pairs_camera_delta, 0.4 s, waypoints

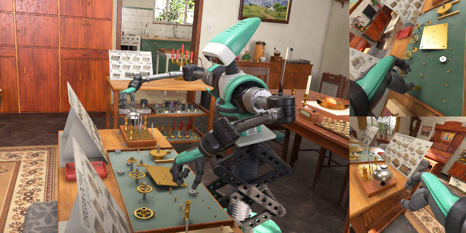R -265 -51 1921, 6 97 -25, -61 -17 -78, 36, tips 15 21 124, 24 72 125, 7 72 126, -10 41 66, -21 40 59. L 39 203 1040, -8 96 28, 88 20 -44, 32, tips 15 -24 125, 24 -70 126, 7 -70 126, -10 -40 66, -21 -39 59. Base. Camera 595, 8 -96 -27

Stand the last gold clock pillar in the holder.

R: position x=+0 y=+0 z=+0 grip=-1 thumb thumb_x=+0 thumb_y=+0 thumb_z=+0 middle middle_x=+0 middle_y=+0 middle_z=+0 little little_x=-1 little_y=+0 little_z=-1 | L: position x=+5 y=+35 z=-19 rotation rx=-0.1 ry=-0.4 rz=-0.6 thumb thumb_x=+0 thumb_y=+0 thumb_z=+0 middle middle_x=+0 middle_y=+0 middle_z=+0 ring ring_x=+0 ring_y=+0 ring_z=-1 little little_x=+0 little_y=+0 little_z=+0 | base forward=+0 left=+0 turn_left=+0.0
